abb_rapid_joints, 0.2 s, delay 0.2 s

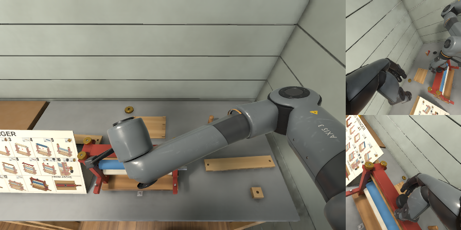R joints 72 26 -87 124 31 -85 92, 389 143 296, 0 -1 -100, 91 42 0, 48, tips 16 14 123, 26 79 125, 6 79 124, -13 40 66. L joints 87 137 -55 129 140 -72 -14, 375 351 608, 1 -1 -100, -82 57 -1, 37, tips 17 -20 124, 26 -74 125, 6 -74 125, -13 -40 67. Torso joints 780. Base. Head 0 50. Camera 127 1 770, 64 0 -77, 0 -100 0
T_ROB_R: MoveAbsJ [71.6,26.0,-86.6,124.5,31.1,-85.1,91.7], vmax, fine, tool0;
T_ROB_R: g_MoveTo 48.1;
T_ROB_R: Set_thumb [16.5,14.2,123.4];
T_ROB_R: Set_index [26.4,78.7,124.7];
T_ROB_R: Set_middle [5.6,78.8,124.3];
T_ROB_R: Set_ring [-13.1,40.1,66.4];
T_ROB_L: MoveAbsJ [87.3,136.9,-54.6,128.8,139.6,-72.1,-13.9], vmax, fine, tool0;
T_ROB_L: g_MoveTo 37.3;
T_ROB_L: Set_thumb [16.9,-20.1,123.9];
T_ROB_L: Set_index [26.0,-73.8,125.1];
T_ROB_L: Set_middle [5.6,-73.9,124.5];
T_ROB_L: Set_ring [-13.1,-40.0,66.7];
Set_torso [780.0];
Set_base [0.0,0.0,0.0];
Set_head [-0.1,50.5];

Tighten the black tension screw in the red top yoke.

T_ROB_R: MoveAbsJ [76.9,38.3,-87.9,124.8,48.1,-49.3,46.6], vmax, fine, tool0;
T_ROB_R: g_MoveTo 48.0;
T_ROB_R: Set_thumb [16.6,14.3,123.4];
T_ROB_R: Set_index [26.8,78.7,124.7];
T_ROB_R: Set_middle [5.6,79.3,124.2];
T_ROB_R: Set_ring [-13.2,40.0,66.1];
T_ROB_L: MoveAbsJ [87.3,136.9,-54.7,128.7,139.6,-72.1,-14.0], vmax, fine, tool0;
T_ROB_L: g_MoveTo 37.4;
T_ROB_L: Set_thumb [17.5,-19.8,123.5];
T_ROB_L: Set_index [25.8,-73.8,125.2];
T_ROB_L: Set_middle [5.6,-73.7,124.5];
T_ROB_L: Set_ring [-13.2,-40.0,66.8];
Set_base [-0.1,0.0,0.0];
